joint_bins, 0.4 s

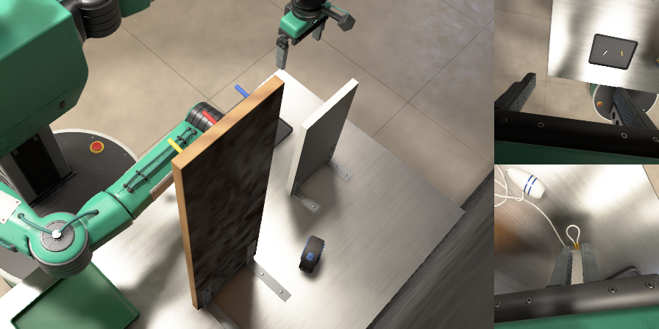R joints 85 -13 -92 81 80 -83 36, 463 256 22, 7 11 -99, -85 52 -1, 14. L joints 88 83 -62 107 98 -115 26, 449 517 232, 0 0 -100, 0 -100 0, 110. Torso joints 474. Camera 919 -198 1226, -31 37 -88, 72 69 4

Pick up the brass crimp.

127 128 124 128 128 132 128 32 128 128 128 128 128 128 128 255 128
